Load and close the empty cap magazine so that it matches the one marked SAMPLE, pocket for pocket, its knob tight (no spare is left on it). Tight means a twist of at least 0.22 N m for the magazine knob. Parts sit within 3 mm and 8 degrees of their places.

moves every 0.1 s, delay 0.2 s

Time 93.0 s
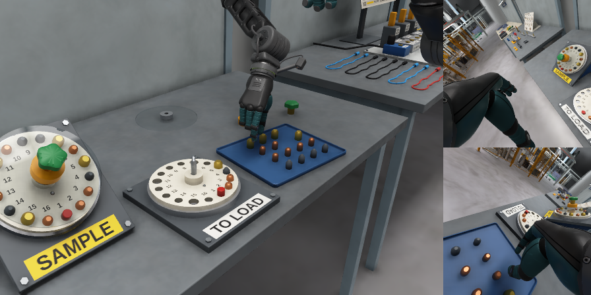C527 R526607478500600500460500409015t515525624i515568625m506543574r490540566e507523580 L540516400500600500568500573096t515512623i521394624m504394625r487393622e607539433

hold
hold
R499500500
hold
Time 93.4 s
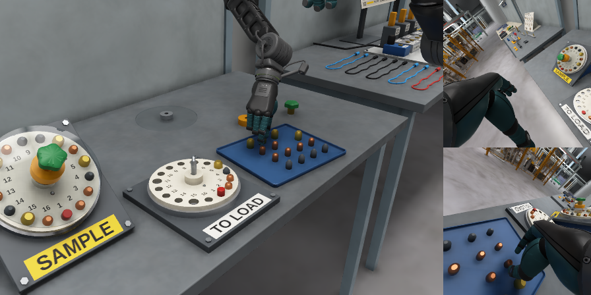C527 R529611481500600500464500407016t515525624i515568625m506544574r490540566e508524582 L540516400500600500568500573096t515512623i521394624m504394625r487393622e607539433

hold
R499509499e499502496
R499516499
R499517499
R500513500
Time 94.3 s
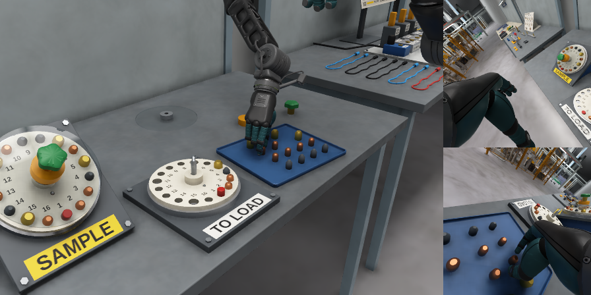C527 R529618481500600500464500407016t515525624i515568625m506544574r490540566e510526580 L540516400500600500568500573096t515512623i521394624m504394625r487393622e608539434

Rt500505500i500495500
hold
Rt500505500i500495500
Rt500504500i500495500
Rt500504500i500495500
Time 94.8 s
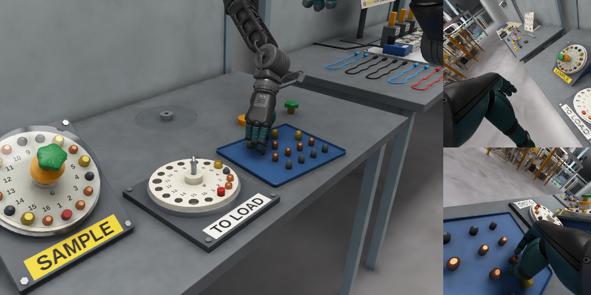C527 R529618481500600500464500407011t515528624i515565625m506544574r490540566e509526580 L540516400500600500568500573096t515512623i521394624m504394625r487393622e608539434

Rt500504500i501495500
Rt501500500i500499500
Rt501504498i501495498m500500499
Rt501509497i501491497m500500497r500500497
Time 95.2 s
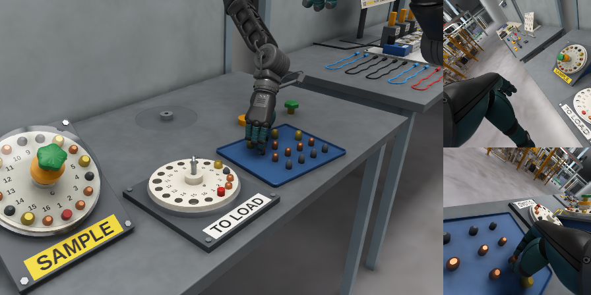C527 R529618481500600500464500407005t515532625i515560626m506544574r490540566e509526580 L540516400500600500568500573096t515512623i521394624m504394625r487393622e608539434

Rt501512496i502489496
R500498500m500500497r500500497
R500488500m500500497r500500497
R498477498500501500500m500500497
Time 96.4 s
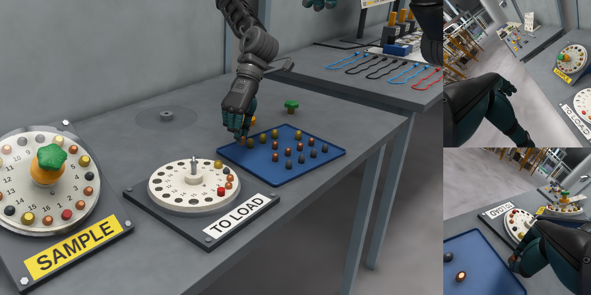C527 R512605468501600500447500415003t515533624i516559625m507544566r490541557e505526573 L540516400500600500568500573096t515512623i521394624m504394625r487393622e608539434

R470500476500510500500e500509477
R477507481500508501500e502509480
R487513490500505501500
R496516496
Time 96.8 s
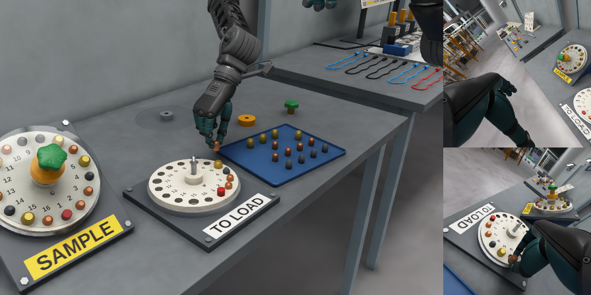C527 R497603456501600500434501425003t515533624i516559625m507544563r490542556e503530563 L540516400500600500568500573096t515512623i521394624m504394625r487393622e607539433

R500511500
hold
hold
hold
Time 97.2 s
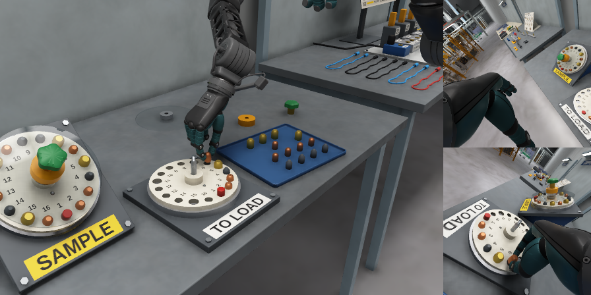C527 R494608453501600500431500428003t515533624i516559625m507544563r490542556e505533558 L540516400500600500568500573096t515512623i521394624m504394625r487393622e607539433

R499502501
R497503501
R498504501
R499504500
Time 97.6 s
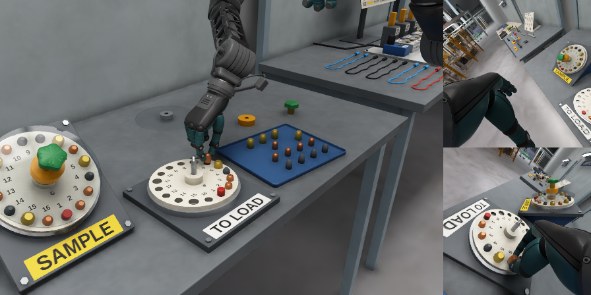C527 R494609453500600500431500428003t515533624i516559625m507544563r490542556e505533559 L540516400500600500568500573096t515512623i521394624m504394625r487393622e607539433

R500504500
R500503500
hold
hold
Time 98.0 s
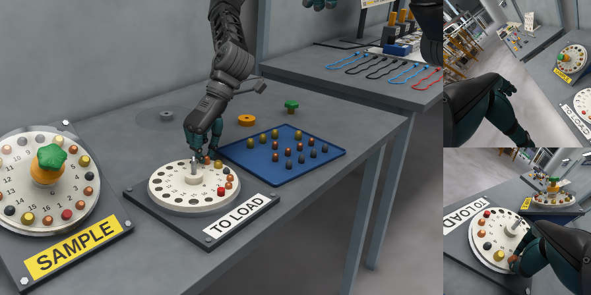C527 R493610453500600500431500428003t515533624i516559625m507544563r490542556e505533558 L540516400500600500568500573096t515512623i521394624m504394625r487393622e607539433

hold
Rt500505499i500495499
Rt501500500i500499500
Rt500498500i500502500
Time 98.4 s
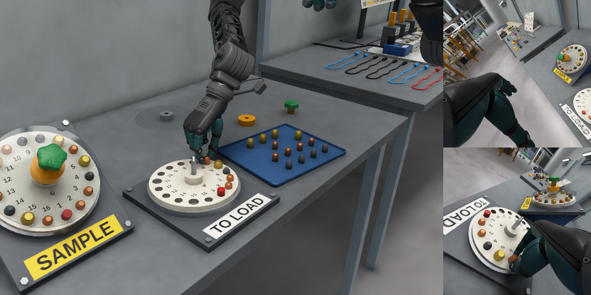C527 R493610453500600500431500428003t515533624i516559625m507544563r490542556e505533558 L540516400500600500568500573096t515512623i521394624m504394625r487393622e607539433

Rt500496500i500504500
Rt500493500i500509500m500500502r500499502
Ri499508500m500499507r500499505
Rm500500505r500498506
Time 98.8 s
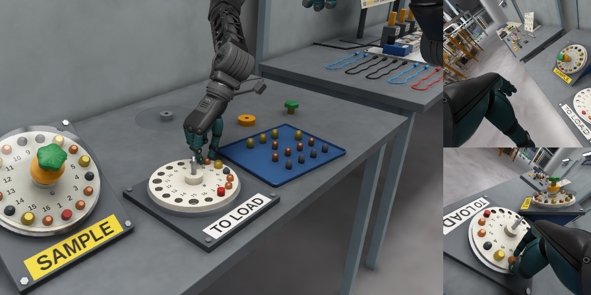C527 R493610453500600500431500428008t515530624i516562625m507544563r490542556e505533558 L540516400500600500568500573096t515512623i521394624m504394625r487393622e607539433

Rm500500506r500499506
R502494502m500500502r500499505
R504483505t499499500m500500502r500500503
R512480515500495500500m500500502
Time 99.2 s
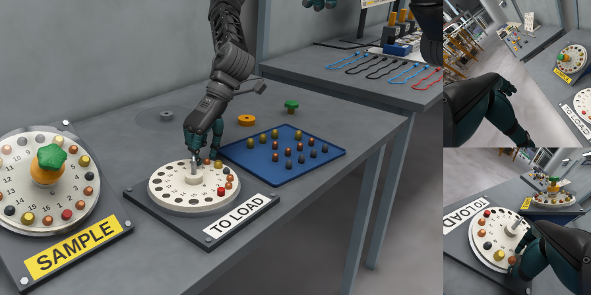C527 R493610453500600500431500428017t516525624i515569625m507544570r490540564e505533558 L540516400500600500568500573096t515512623i521394624m504394625r487393622e607539433

R522487530500489500500
R531496541500484500500m499500502
R534501545500482500500m499500502e493472538
R534503544500481499500m500500502
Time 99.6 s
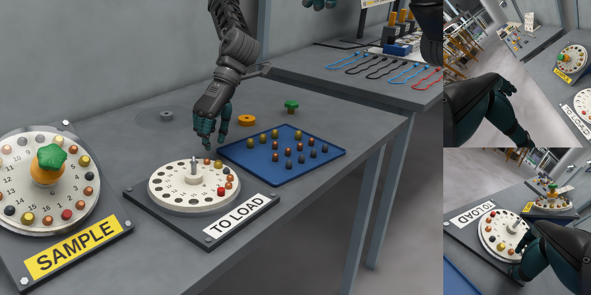C527 R500604462500600500439500421017t515524624i515569625m507543572r490540566e503529566 L540516400500600500568500573096t515512623i521394624m504394625r487393622e607539433

R533504543500482499500
R532505541500483499500
R528506536500485500500
R520509526500489500500
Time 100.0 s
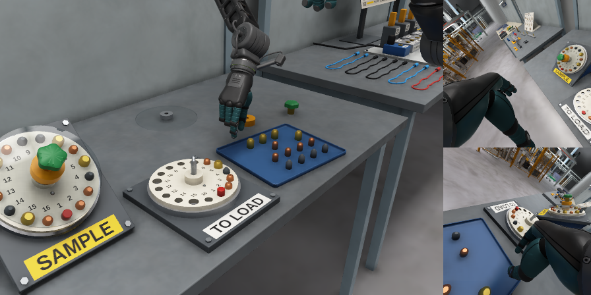C527 R514605480500600499461500408017t515524624i515570625m507543574r490540566e501517581 L540516400500600500568500573096t515512623i521394624m504394625r487393622e607539433

R512514515500494500500
R505514506500497500500
hold
R499502500
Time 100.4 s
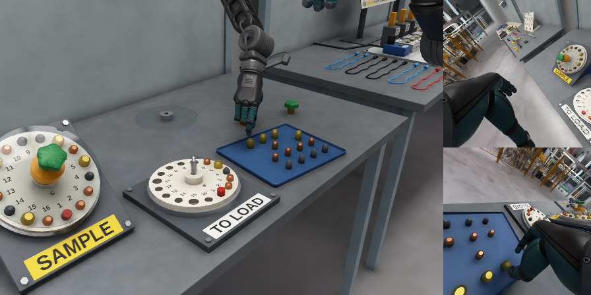C527 R522609490500600499475499403017t515524624i515569625m507543574r490540566e502512587 L540516400500600500568500573096t515512623i521394624m504394625r487393622e607539433

hold
hold
R499508500501500499500
R498516500
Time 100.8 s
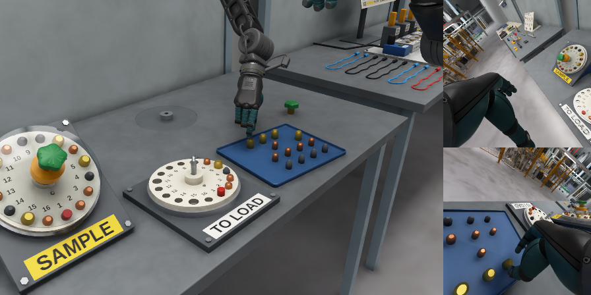C527 R522611490500600499475499403017t515524624i515569625m507543574r490540566e503513587 L540516400500600500568500573096t515512623i521394624m504394625r487393622e607539433

R499517499
R501513500
R500507500
hold
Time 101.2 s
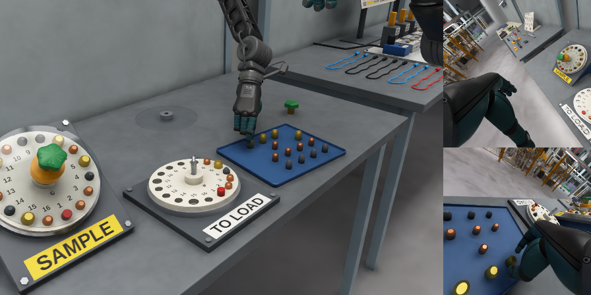C527 R522616490501600500475500403017t515524624i515569625m507543574r490540566e504516586 L540516400500600500568500573096t515512623i521394624m504394625r487393622e607539433

hold
hold
Rt500504501i500495500
hold
Rt500504500i500495500
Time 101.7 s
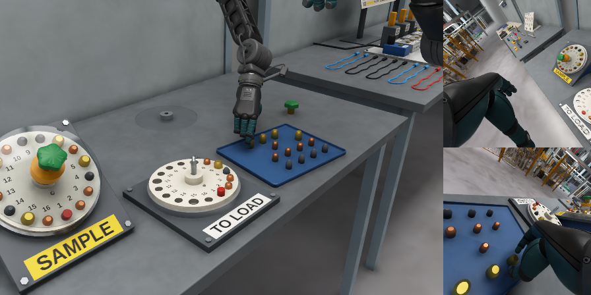C527 R521617490501600500475500403017t515524624i515569625m507543574r490540566e505517585 L540516400500600500568500573096t515512623i521394624m504394625r487393622e607539433

Rt500506500i500494500
Ri500495500
Rt500505500i501494500
Rt501503499i501496499
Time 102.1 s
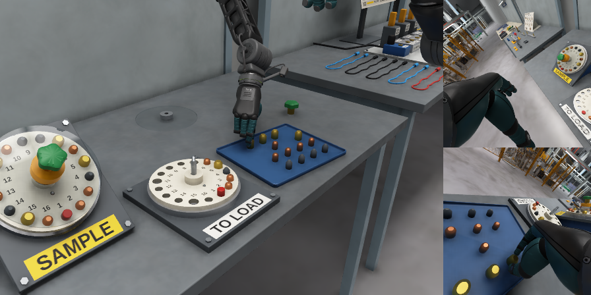C527 R521617490501600500475500403008t515530625i515563626m507543574r490540566e505517585 L540516400500600500568500573096t515512623i521394624m504394625r487393622e607539433

Rt501507497i501492497m500500498r500500499
Rt501512496i502488496m500500497r500500497
Rm500500497
R500498500t501512497m500500497r500500497
R500487500m500500497r500500497
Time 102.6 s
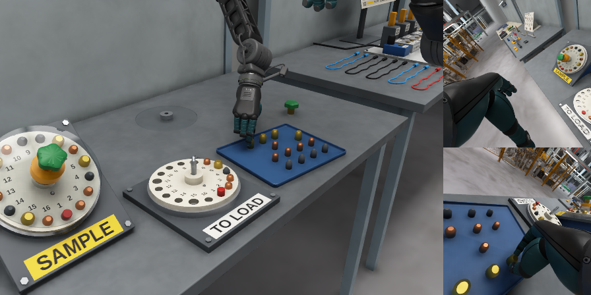C527 R521617490501600500475500403006t515531624i516561625m507544572r490540564e505517585 L540516400500600500568500573096t515512623i521394624m504394625r487393622e607539433

R497475497500501500500m500500497
R486472486500504500500m500500497r500501497
R474476474500506500500e487496487
R467483465500508500500m500500497r500501497e488504480
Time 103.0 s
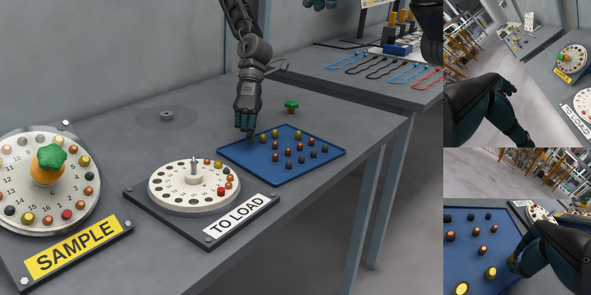C527 R521612490501600500475500403006t515531624i516561626m507544569r490540561e503514586 L540516400500600500568500573096t515512623i521394624m504394625r487393622e607539433

R464488462500508500500e491510477
R464492461500508500500m500500497r500501498e493513475
R463492461500508500500e493512473
R463491462500508501500e494511472
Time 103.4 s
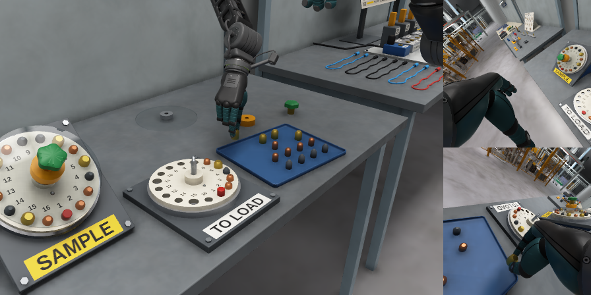C527 R508605477501600500465501406006t515531624i516561626m507544565r490541557e498515579 L540516400500600500568500573096t515512623i521394624m504394625r487393622e607539433

R465493464499508501500m500501499r500501499e496511472
R470499469499507500500
R476506475500506500500
R485513486500504501500
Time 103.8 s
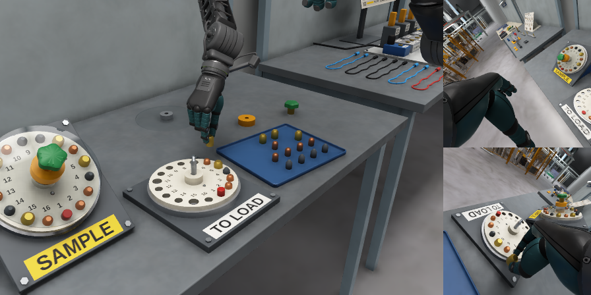C527 R493601461501600500454500411006t515531624i516561626m507544563r490542556e496520568 L540516400500600500568500573096t515512623i521394624m504394625r487393622e607539433

R495517495
R500513501500501500500
hold
hold
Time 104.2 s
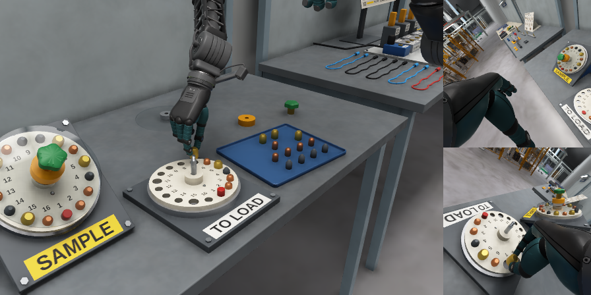C527 R486606454500600500449500414006t515531624i516561626m507545563r490543556e497524561 L540516400500600500568500573096t515512623i521394624m504394625r487393622e607539433

hold
R499501500
R498502500
R498503500
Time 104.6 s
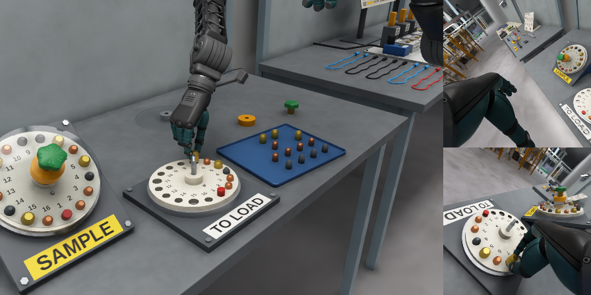C527 R486607454501600500449500414006t515531624i516561626m507545563r490543556e497525560 L540516400500600500568500573096t515512623i521394624m504394625r487393622e607539433

R499504500
R500506500
R501507500
R500506500
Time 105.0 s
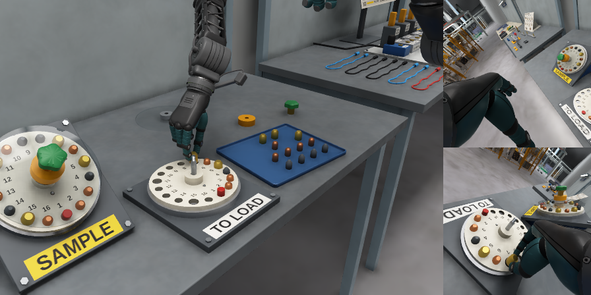C527 R486608454501600500449500414006t515531624i516561626m507545563r490543556e497525560 L540516400500600500568500573096t515512623i521394624m504394625r487393622e607539433

hold
hold
hold
Rt501506498i500494498
